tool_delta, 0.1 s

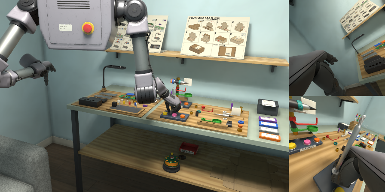R 183 547 1445, -1 95 32, 100 0 3, 18, tips 14 29 124, 22 62 126, 5 63 125, -12 43 56, -28 40 51. L -552 347 1436, 2 86 50, -5 50 -86, 96, tips 15 12 123, 26 -105 124, 5 -106 125, -16 -106 122, -40 -102 103. Base. Camera 1377, 1 30 95, 100 -2 0

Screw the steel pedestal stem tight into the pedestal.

R500500500489499531485t503512497i499493498m500497499r500500500l500499500 L500500500500500500500t500500500m500500500l500500500 B500500500
